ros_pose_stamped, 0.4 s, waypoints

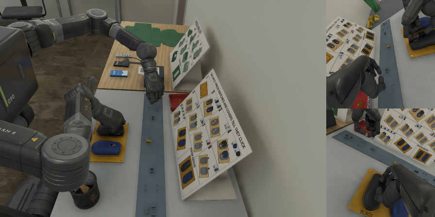R 373 53 843, -10 24 -97, 99 -1 -11, 7, tips 17 30 108, 18 61 108, 6 44 65, -10 42 57, -22 41 52. L 526 187 877, 0 0 -100, -38 93 0, 0, tips 18 -36 106, 19 -58 108, 6 -44 74, -10 -40 66, -21 -40 59. Base. Camera 525 -576 1493, 6 76 -65, 100 -2 7
right_pose: {position: {x: 0.3728, y: 0.0532, z: 0.8434}, orientation: {x: -0.710, y: -0.692, z: -0.047, w: 0.122}}
right_gripper: {position: 0.0072}
right_thumb: {thumb_x: 0.0173, thumb_y: 0.0303, thumb_z: 0.1076}
right_index: {index_x: 0.0182, index_y: 0.0607, index_z: 0.1083}
right_middle: {middle_x: 0.0065, middle_y: 0.0443, middle_z: 0.0647}
right_ring: {ring_x: -0.0100, ring_y: 0.0420, ring_z: 0.0572}
right_little: {little_x: -0.0218, little_y: 0.0414, little_z: 0.0525}
left_pose: {position: {x: 0.5261, y: 0.1865, z: 0.8768}, orientation: {x: 0.192, y: -0.981, z: 0.002, w: 0.000}}
left_gripper: {position: 0.0000}
left_thumb: {thumb_x: 0.0178, thumb_y: -0.0364, thumb_z: 0.1060}
left_index: {index_x: 0.0187, index_y: -0.0576, index_z: 0.1079}
left_middle: {middle_x: 0.0063, middle_y: -0.0437, middle_z: 0.0738}
left_ring: {ring_x: -0.0098, ring_y: -0.0403, ring_z: 0.0661}
left_little: {little_x: -0.0214, little_y: -0.0395, little_z: 0.0591}
base: {forward: 0.0000, left: 0.0000, turn_left: 0.000}

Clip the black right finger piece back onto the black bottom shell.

right_pose: {position: {x: 0.3727, y: 0.0529, z: 0.8405}, orientation: {x: -0.710, y: -0.693, z: -0.048, w: 0.118}}
right_gripper: {position: 0.0000}
right_thumb: {thumb_x: 0.0170, thumb_y: 0.0340, thumb_z: 0.1056}
right_index: {index_x: 0.0191, index_y: 0.0556, index_z: 0.1055}
right_middle: {middle_x: 0.0065, middle_y: 0.0444, middle_z: 0.0647}
right_ring: {ring_x: -0.0101, ring_y: 0.0421, ring_z: 0.0569}
right_little: {little_x: -0.0211, little_y: 0.0405, little_z: 0.0532}
left_pose: {position: {x: 0.5256, y: 0.1866, z: 0.8775}, orientation: {x: 0.192, y: -0.981, z: 0.002, w: 0.000}}
left_thumb: {thumb_x: 0.0179, thumb_y: -0.0358, thumb_z: 0.1054}
left_middle: {middle_x: 0.0062, middle_y: -0.0431, middle_z: 0.0731}
left_ring: {ring_x: -0.0099, ring_y: -0.0403, ring_z: 0.0656}
left_little: {little_x: -0.0212, little_y: -0.0396, little_z: 0.0591}
base: {forward: 0.0003, left: -0.0001, turn_left: 0.000}
